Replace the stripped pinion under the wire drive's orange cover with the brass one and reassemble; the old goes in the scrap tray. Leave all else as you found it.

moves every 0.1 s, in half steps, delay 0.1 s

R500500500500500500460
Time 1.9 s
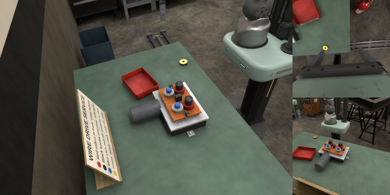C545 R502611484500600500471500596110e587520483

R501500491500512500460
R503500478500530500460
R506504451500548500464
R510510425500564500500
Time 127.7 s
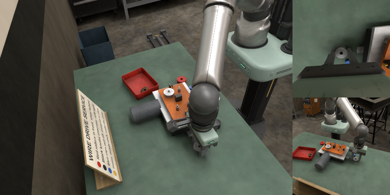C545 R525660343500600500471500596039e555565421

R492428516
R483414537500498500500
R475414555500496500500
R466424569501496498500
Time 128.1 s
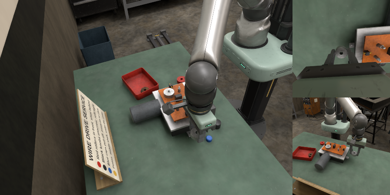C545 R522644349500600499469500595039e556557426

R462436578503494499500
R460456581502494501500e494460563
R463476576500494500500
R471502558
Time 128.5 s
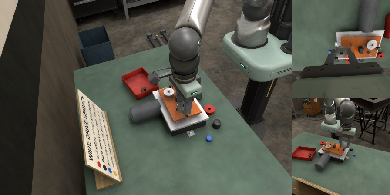C545 R514632366500600500465500594039e556546440

R483522537
R492524516
R497514505
R500506500
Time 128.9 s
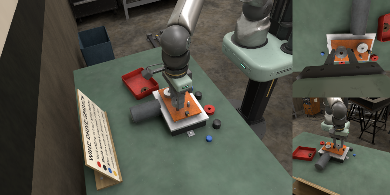C545 R511636373500600500464500593039e554544445

hold
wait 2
R500500500
R500504500
R500508500
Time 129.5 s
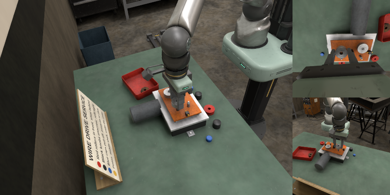C545 R511637373500600500464500593039e554545445

R500508500
R500510500
R500510500
R500510500
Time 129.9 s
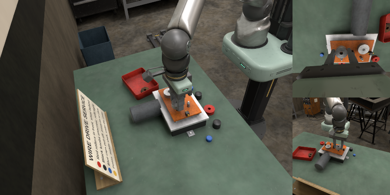C545 R511639373500600500464500593039e553545445

R500510500
R500510500
R500510500
R500510500
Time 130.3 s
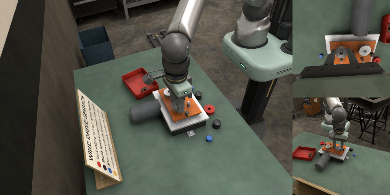C545 R511641373500600500464500593039e553546444

R500510500
R500508500
R500506500
R500504500500498500510
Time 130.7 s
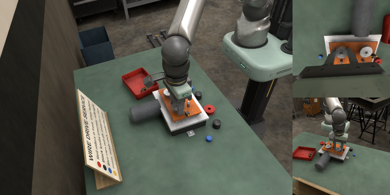C545 R511643373500600500464500593039e552547444

R500502500500498500507
R500500500500500500500
hold
hold
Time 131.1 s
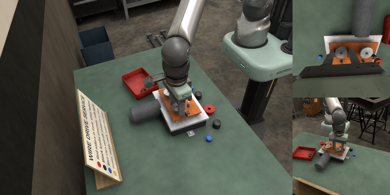C545 R511644373500600500464500593046e552547444

hold
R502490501
R502480501
R500468500
R501462503500500500506
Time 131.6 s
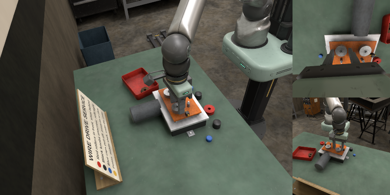C545 R511641373500600500464500593046e553546444

R503462524
R508470549500502500500
R514482579500504500500
R519494597500504500500
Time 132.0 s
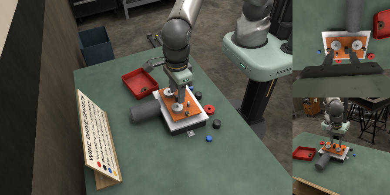C545 R512634380500600500465500594046e556541449

R520504607500504500500
R521514608501504498500
R521522605501504498500
R520530603500504500500
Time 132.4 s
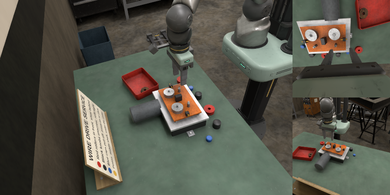C545 R517636404500600500468500595052e565531462

R517542596500504500500
R515550585
R510554560503502499500
R509550537e478508507
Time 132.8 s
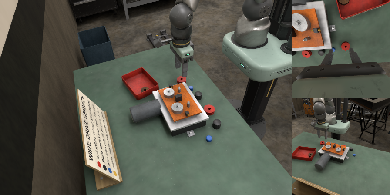C545 R520645424500600500470500595052e570527470

R503540517
R500526507
R502512501500500500500
hold
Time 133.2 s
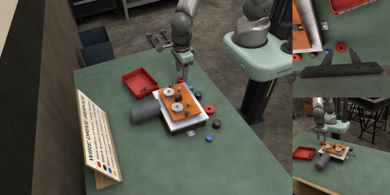C545 R521653427500600500470500595052e566529471

hold
hold
R500508500
R499520502
R499530502
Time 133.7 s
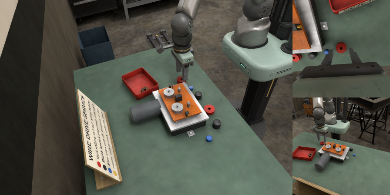C545 R521654427500600500470500596052e566529470

R500534500
R501526498
R500514500
R499506502
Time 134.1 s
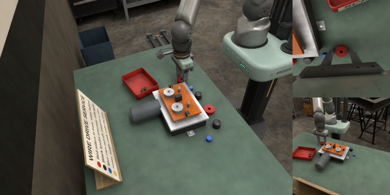C545 R521660427500600500470500596052e561532469

R500504500
R500504500
R500502500
hold
